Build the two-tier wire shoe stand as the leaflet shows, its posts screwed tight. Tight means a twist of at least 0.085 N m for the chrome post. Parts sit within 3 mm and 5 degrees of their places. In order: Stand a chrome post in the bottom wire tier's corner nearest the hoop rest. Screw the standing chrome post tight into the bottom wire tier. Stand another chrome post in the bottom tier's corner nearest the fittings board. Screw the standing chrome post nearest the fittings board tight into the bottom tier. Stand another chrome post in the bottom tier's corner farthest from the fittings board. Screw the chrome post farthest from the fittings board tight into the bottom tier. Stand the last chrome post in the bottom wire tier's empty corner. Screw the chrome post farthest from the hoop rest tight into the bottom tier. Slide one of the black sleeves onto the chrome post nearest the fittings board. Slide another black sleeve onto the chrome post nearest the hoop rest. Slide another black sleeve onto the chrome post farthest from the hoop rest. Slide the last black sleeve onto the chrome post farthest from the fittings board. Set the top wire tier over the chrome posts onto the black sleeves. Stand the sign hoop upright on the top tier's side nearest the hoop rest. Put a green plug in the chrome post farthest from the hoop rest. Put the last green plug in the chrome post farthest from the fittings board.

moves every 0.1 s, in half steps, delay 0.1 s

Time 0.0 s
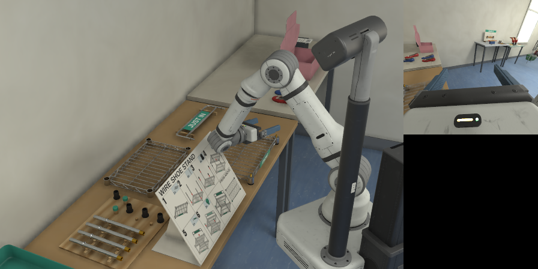C531 R553726647581507559559483421110e552644588

hold
R500496500
R500484500e500484500
R500466500e500466500
R500452500e501454499
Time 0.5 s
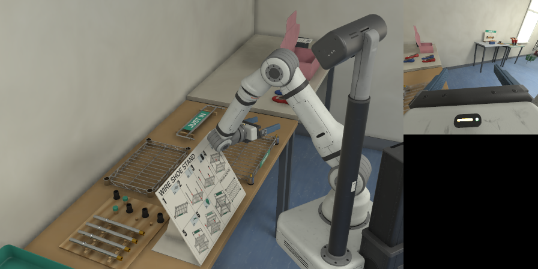C531 R553723648581507559559483421110e552643588

R500448500e506452497
R500450500e506454497
R501456499e501458499
R501462499e499460501
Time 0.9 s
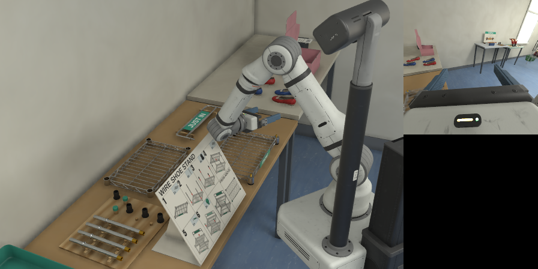C531 R553713648581507559559483421110e553633587

R500460500e499460501
R500458500e500458500
R500458500e499458501
R500468500e493462505
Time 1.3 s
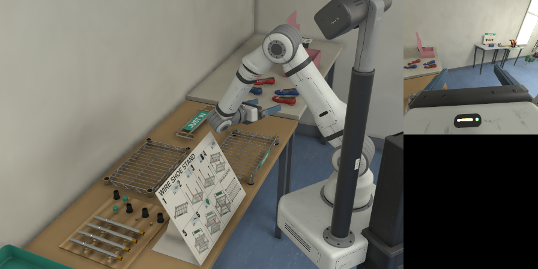C531 R553704647581507559559483421110e553624587

R500484500e492478506
hold
hold
hold
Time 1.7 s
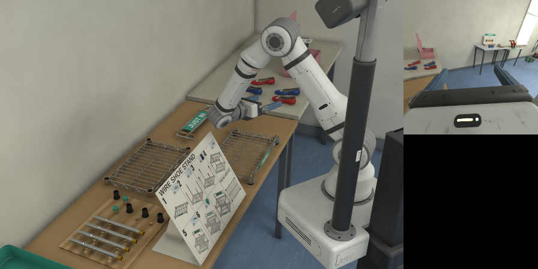C531 R553701647581507559559483421110e552619588

hold
hold
B500500504
B500500512
B500500526
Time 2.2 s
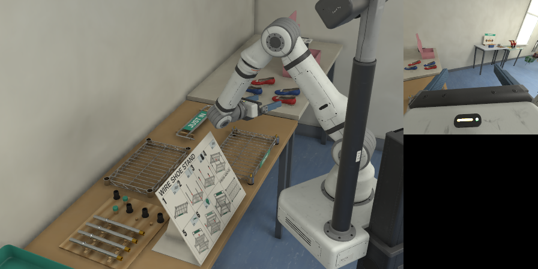C531 R553701647581507559559483421110e552619588

B500500542
R499498499 B500501557
B501501570
R499500499 B502502583
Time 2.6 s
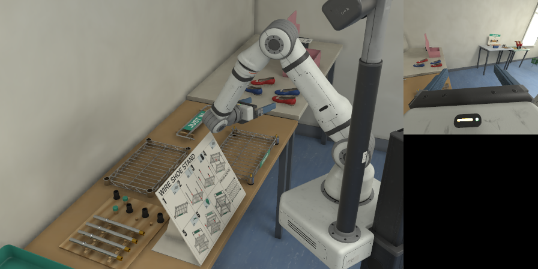C531 R545701642575507565566483426110e550619583

B502503593
R499500498 B502504602
R500498497 B502506607
R499500498500498500500 B503507608
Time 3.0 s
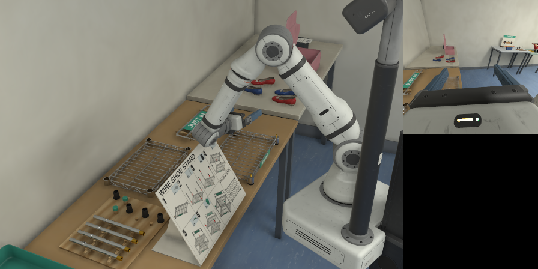C531 R528701627561507579579483441110e545619571

B502508607
R502498499 B502510605
B502513596
B502514587
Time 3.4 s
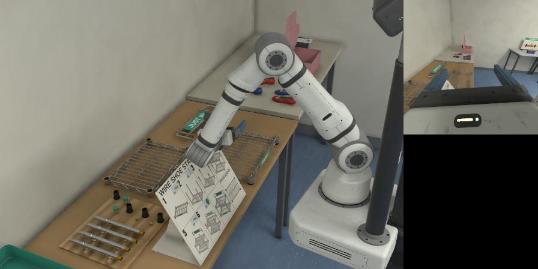C531 R512701604538507592592484463110e541619555

B501514578
R507498503 B500516567
B500518550
R496502502 B497518538
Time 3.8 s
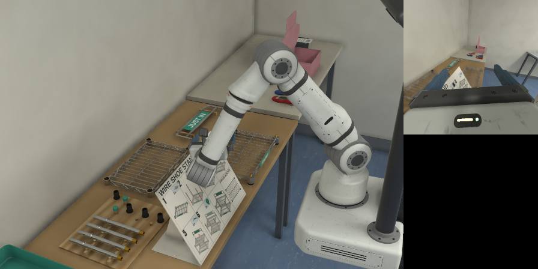C531 R501701585520507598597483481110e540619541

R504498504500502500500 B497519529
hold
R496502500 B502521510
B510521504
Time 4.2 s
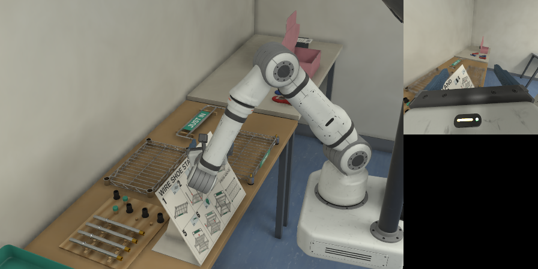C531 R500701580516507599598483486110e541619537

B520521493
B529520478
R494502504 B536518469
R500500504 B541517462
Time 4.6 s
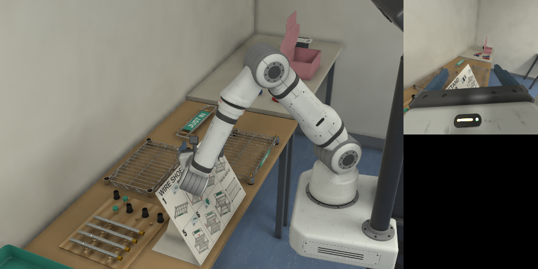C531 R490701579512507599598483489110e535619536

B545516455
B548514450
B549513446
R500500502 B547511445
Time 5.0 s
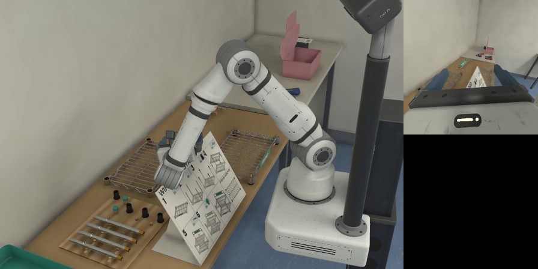C531 R473701587515507599598483486110e517619543

B544510446
B540508448
B534507451
B527506454
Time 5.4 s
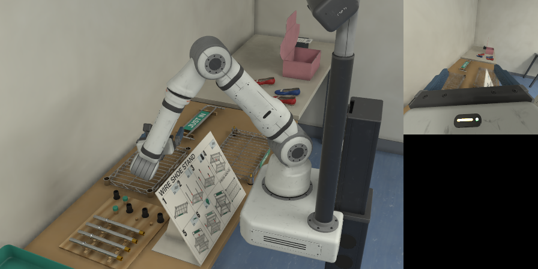C531 R459701598520507598597483481110e500619552

B518505459
B509505467
hold
hold
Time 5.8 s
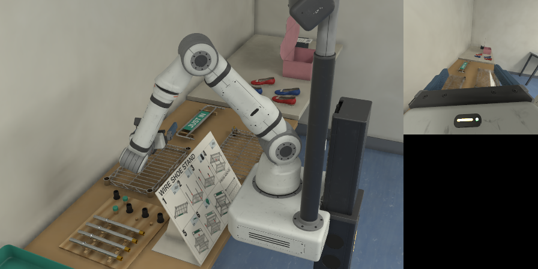C531 R455701607526507596595483475110e492619559

R500500498
hold
hold
R502498498
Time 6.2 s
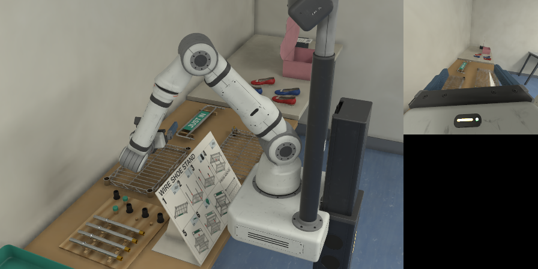C531 R455701607527507596595483475110e491619560

hold
hold
hold
B500500500 E499500
E486501
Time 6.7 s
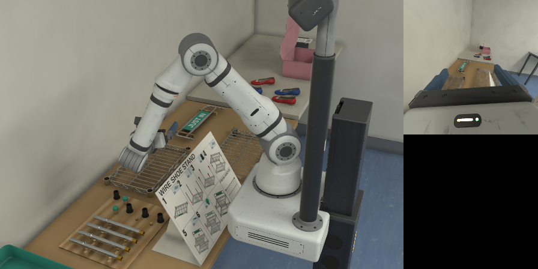C531 R455701607527507596595483475110e491619560

E459504
E424507
E395510
E380511
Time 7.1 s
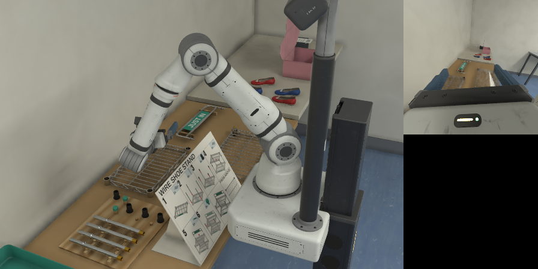C531 R455701607527507596595483475110e491619560

E385510
E408508
E443505
hold
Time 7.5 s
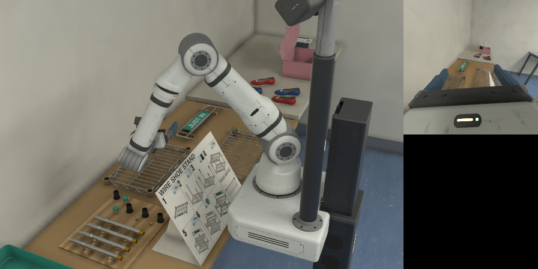C531 R455701607527507596595483475110e491619560

hold
hold
hold
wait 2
R494514495495508509460
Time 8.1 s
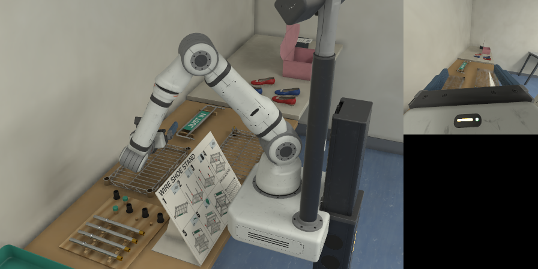C531 R455701607527507596595483475110e491619560

R485530490492518519460
R477544486488526527460
R474550481486532530460
R474554478486536532460
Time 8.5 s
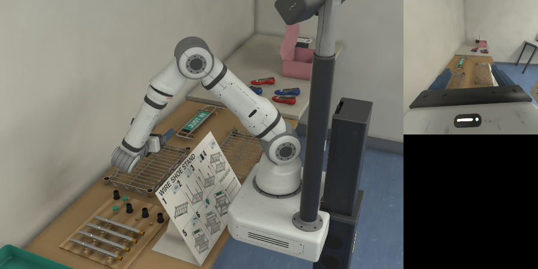C531 R453705606534513593594491467098e487622560

R471556478486538532460
R470558480486538532460
R470558477486540532466
R470558477487542531500
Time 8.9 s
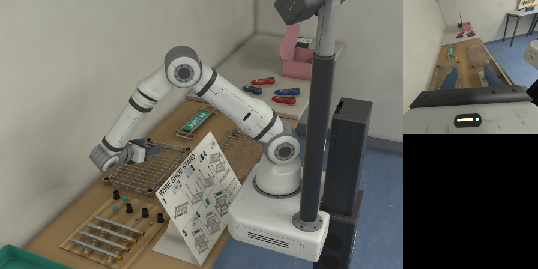C531 R447719601554535577580508440057e479630562

R468558476487542531500
R468558476487542528500
R467556475487544525500
R467556475488546524500
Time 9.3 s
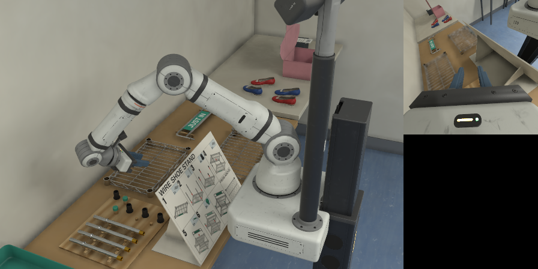C531 R440731595564554554555517418032e473637567

R465558473489546522500
R465558473488548521500
R463558472487548518500
R462556474489550517500
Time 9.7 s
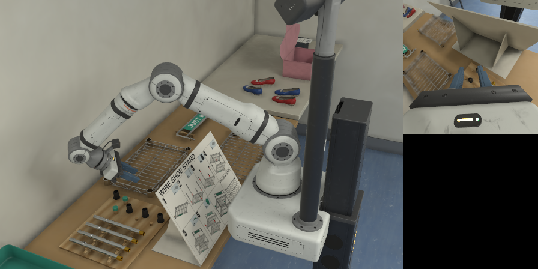C531 R432743589568569525521515403032e467646572

R461556472488550514500
R461556472488550511500
R461558472488550508500
R462566474489548507500
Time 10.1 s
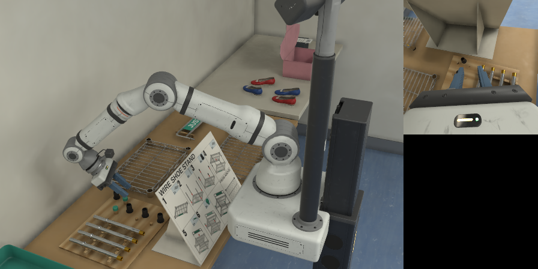C531 R424755584565576495483508402032e462656579

R468572479491540505500
R480566486493524502500
R492552494496510502500
R500530497
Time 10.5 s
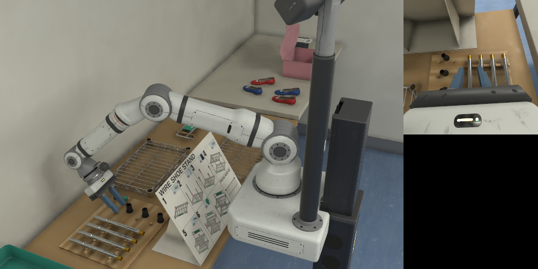C531 R417769579558576472456501410032e457668584

hold
hold
hold
R507520504500502500500
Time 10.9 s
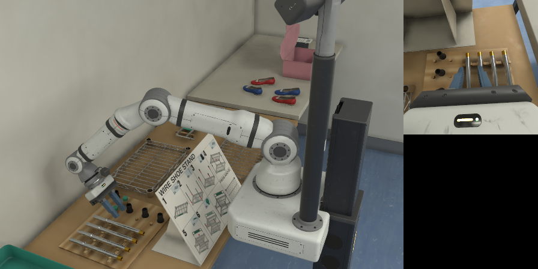C531 R417773579557577471455500411032e457671585

R515540504
R519554505
R519556505
R520558507500502500500
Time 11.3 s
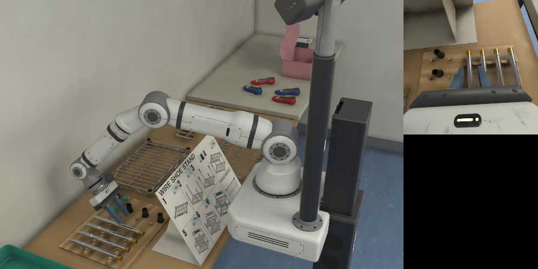C531 R420782580557577470454500411032e456674585

R519558505
R513552503
R506544502
R502538501
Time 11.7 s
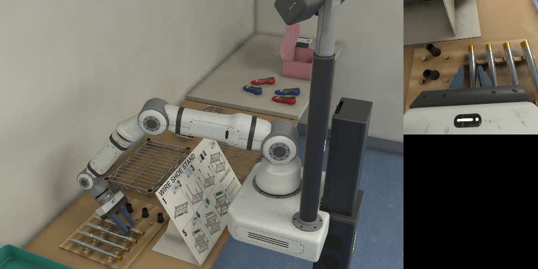C531 R423794581557576470454500411032e455681587

R500532500
R500526500
hold
hold
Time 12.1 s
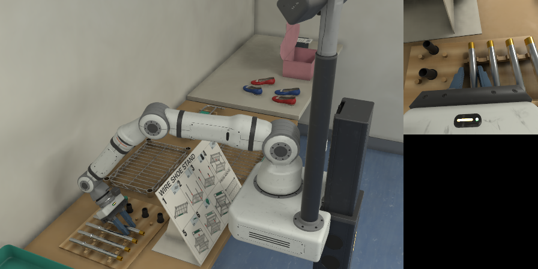C531 R424796581558576470454500411032e454685587

R500526500502500504468
hold
hold
hold
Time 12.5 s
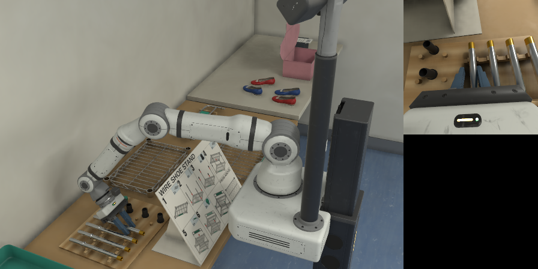C531 R423796581557576470454500411024e454685587

hold
hold
hold
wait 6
R504502501502500501500
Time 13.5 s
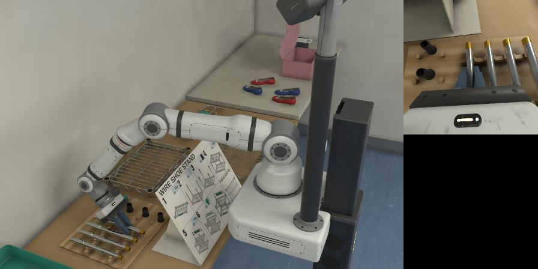C531 R423796580557576470454499411015e454685587

R504474501
R505442504
R504420511500502503500
R513432537502508504500
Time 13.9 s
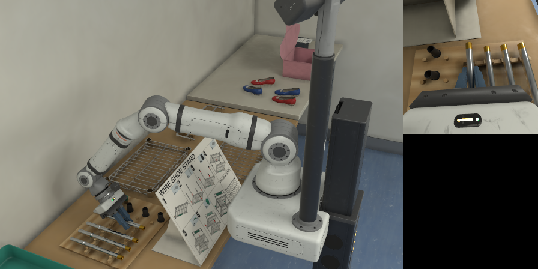C531 R424788581556577470453500412015e455679587

R526452566505514509500
R536470588506518515500
R540480596509520518500
R540488599510522519500
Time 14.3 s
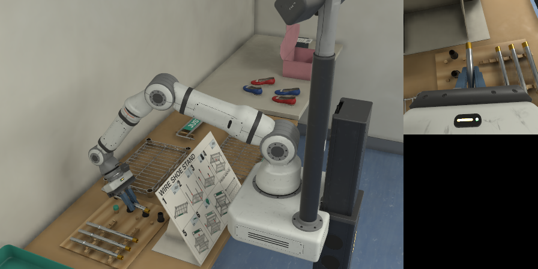C531 R429779596546582467444498417015e462663595

R539490600515522520500
R540490601515520520500
R540488601516520521500
R540488601516520521500
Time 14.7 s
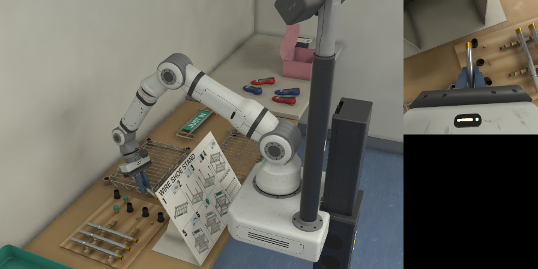C531 R437777617528591469432496427015e472651608

R540488601519518521500
R543488601520518520500
R546488601520518520500
R549486601523518519500
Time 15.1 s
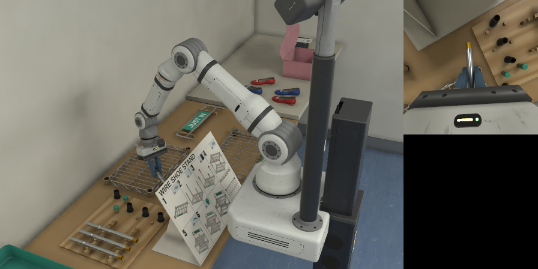C531 R446775639510597479423494437015e484642618

R550486599524518518500
R555484596524518518500
R558486596523518516500
R561484595524518515500
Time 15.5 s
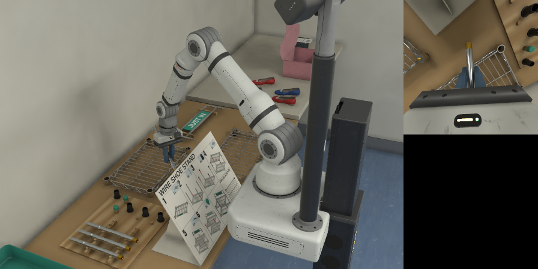C531 R457772660494600495416493446015e496636625

R564484592525518513500
R566484589528518513500
R570484587528516510500
R573482587528516510500
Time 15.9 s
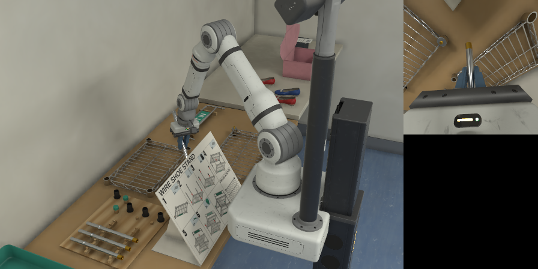C531 R471769680485598515410493456015e507632630

R574482586528516510500
R580484582528516507500
R581482581528516507500
R585482579529516506500
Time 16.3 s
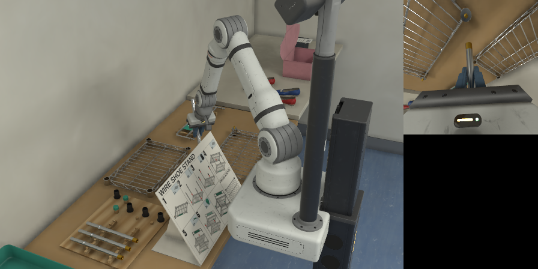C531 R487765698481591536406494466015e517630635

R588482579529516506500
R588482579530516504500
R585480579530516504500
R585480576530514502500
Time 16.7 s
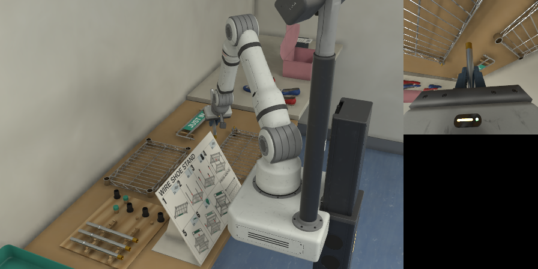C531 R505761715483581557403496476015e527630640

R583484575530514502500
R572502573528512500500
R554524566521510500500
R528538547511506499500
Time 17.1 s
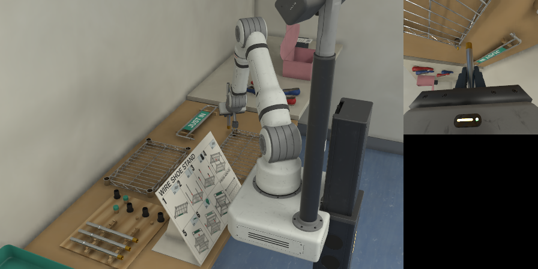C531 R521760731488567573401499484015e536635646

R508540528506502499500
R498526512
hold
hold
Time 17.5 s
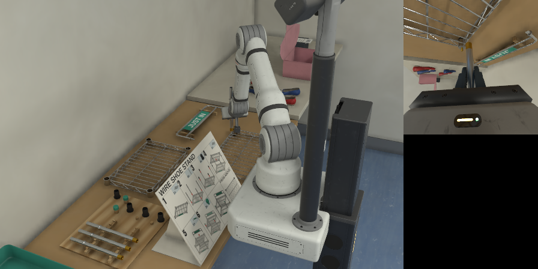C531 R523766736490564576401500486015e537643653

hold
hold
hold
R506502518
R510506537
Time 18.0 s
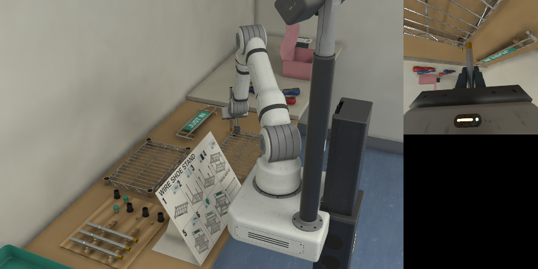C531 R523766736489565576401500486015e537643653

R514510548
R514508548
R513506547
R513508547
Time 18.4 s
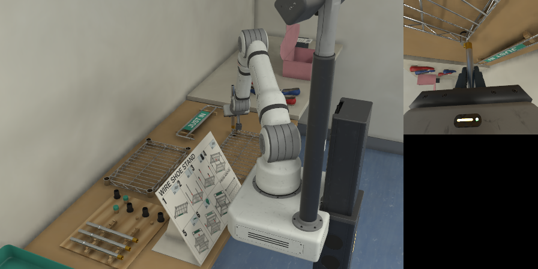C531 R526768747489565576401500486015e539648656

R512508544
R511506540
R506502524
hold
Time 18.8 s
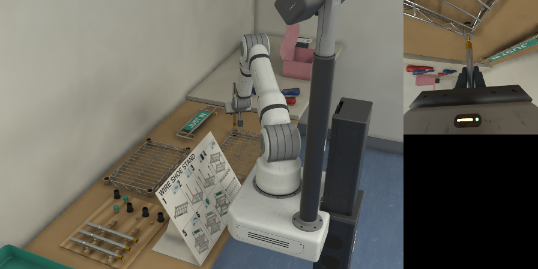C531 R528770756489565576401500486015e541653659

hold
hold
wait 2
R498502499
R498506499
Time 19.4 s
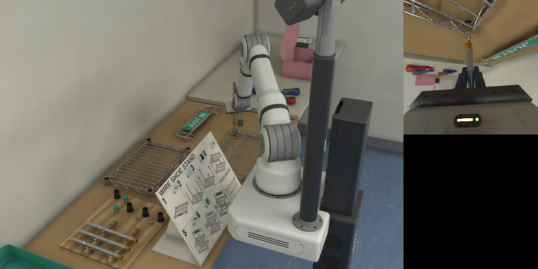C531 R528770756489565576401500486015e541654660

R497506500
R497506500502502501500
R498506499
R500508500
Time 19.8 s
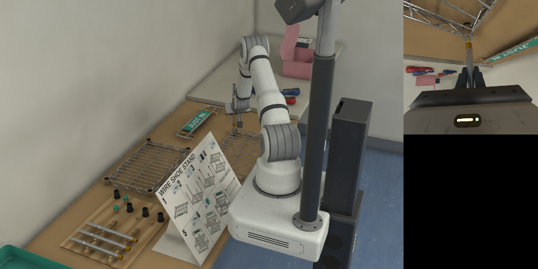C531 R528772756490564576401500487015e540655660

R500510500
R500514500
R500500500
hold
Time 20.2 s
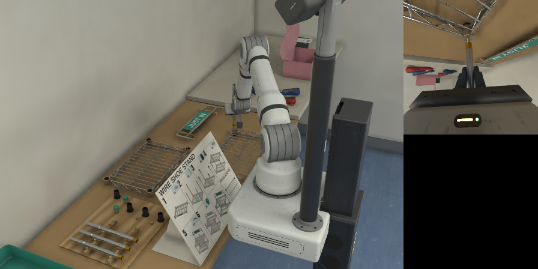C531 R528772756490564577401500487015e540656661

hold
hold
hold
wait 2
R501498496501498498500
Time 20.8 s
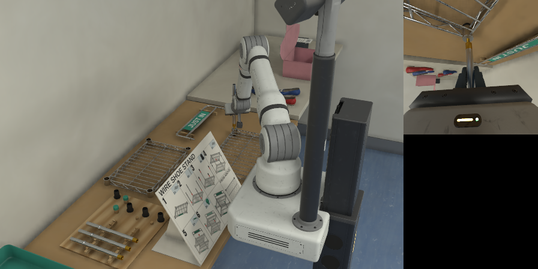C531 R528772756490564576401500487015e540655660

hold
R503502497
R501508498
R500512500
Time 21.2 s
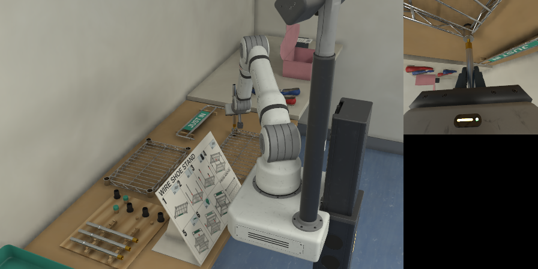C531 R528772755490564576401500486015e540655660

R500512500
R498510499
R500506500
R500506500
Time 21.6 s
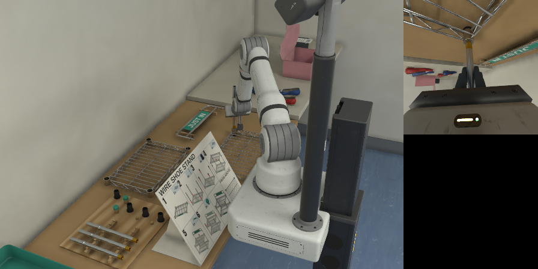C531 R528774755489564576401500486015e540657661

hold
hold
R500500500
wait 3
R500500500500500500516
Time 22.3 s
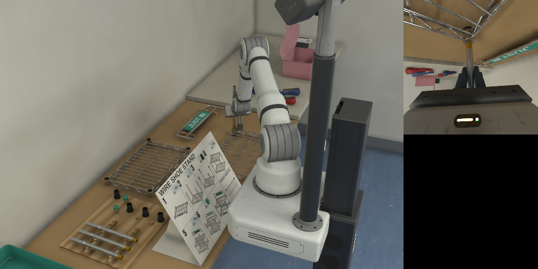C531 R528774755489564576401500486015e540657661

hold
hold
hold
R500494500498500499500
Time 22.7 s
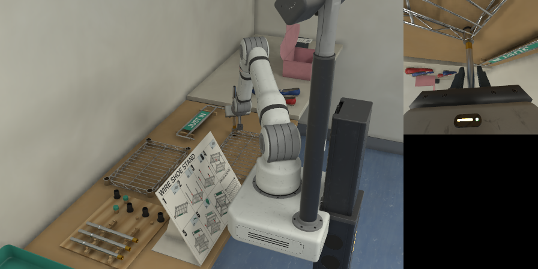C531 R528774755489564576401500486031e540657661

R501478498496500499500
R501456496490500499500
R502432494483502499500
R502422494477502496500
